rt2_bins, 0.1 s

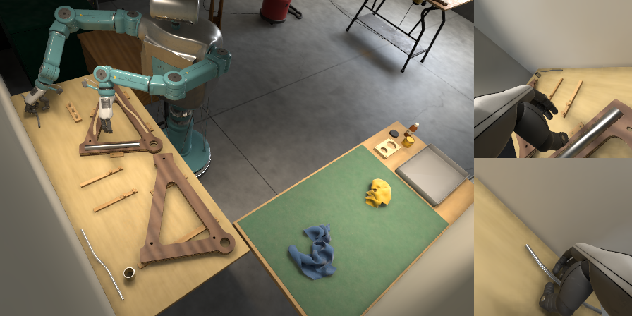R 566 -460 16, 0 0 -100, 88 -47 0, 11, tips 17 28 107, 18 66 108, 6 43 74. L 566 -39 170, 0 1 -100, -79 -61 0, 38, tips 16 -20 124, 21 -73 125, 4 -73 125. Base. Camera 1264 700 1275, -60 -13 -79, -41 90 16

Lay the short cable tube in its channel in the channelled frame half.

0 128 125 128 128 128 129 225 128 128 128 128 128 128 128 128 128 128 128 128 128 128 128 153 128 128 128 128 128 128 128 128 128 128 128 128
